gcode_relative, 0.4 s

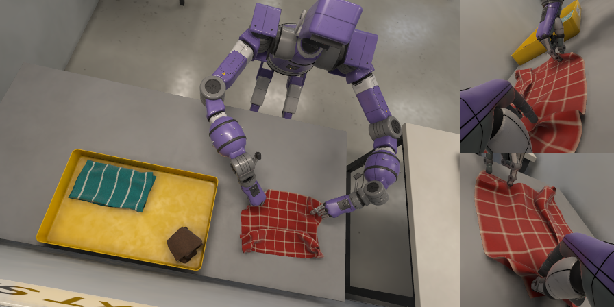R 672 -70 815, 0 -1 -100, 66 75 -1, 0, tips 17 58 120, 16 72 125, 6 46 65, -10 43 56. L 663 205 824, 13 -20 -97, -51 83 -24, 37, tips 15 -12 125, 15 -84 125, 6 -43 74, -10 -40 66. Base. Camera 939 -240 1882, -38 4 -93, -20 97 12

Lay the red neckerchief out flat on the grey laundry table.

T1 G91 G1 X0.0 Y0.0 Z0.0 A0.0 B0.0 C0.0 S0.1
T2 G91 G1 X-14.0 Y17.0 Z-0.7 A0.0 B0.0 C0.0 S41.5
T2 M100 (thumb) -0.3 1.6 -0.2
